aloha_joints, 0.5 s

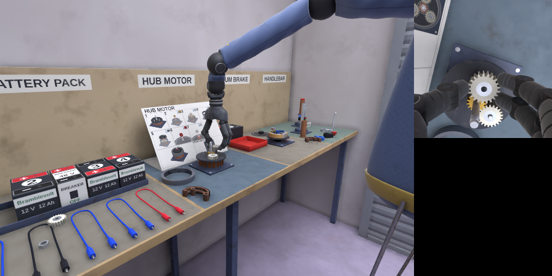R joints 106 -6 -127 75 -56 25 -46, 835 178 98, 0 0 -100, -78 -63 0, 36, tips 0 -30 176, 15 28 178, -15 28 178. Torso joints 715. Base. Camera -87 535 386, 92 -31 -25, -33 -95 -2
[1.853, -0.102, -2.225, 1.304, -0.970, 0.433, -0.800, 0.24, 0.000, -0.030, 0.176, 0.015, 0.028, 0.178, -0.015, 0.028, 0.178, 0.715, 0.000, 0.000, 0.000]

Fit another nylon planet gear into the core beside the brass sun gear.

[1.840, -0.103, -2.225, 1.293, -0.968, 0.435, -0.797, 0.14, 0.000, -0.019, 0.173, 0.015, 0.019, 0.175, -0.015, 0.019, 0.176, 0.715, 0.000, 0.000, 0.000]
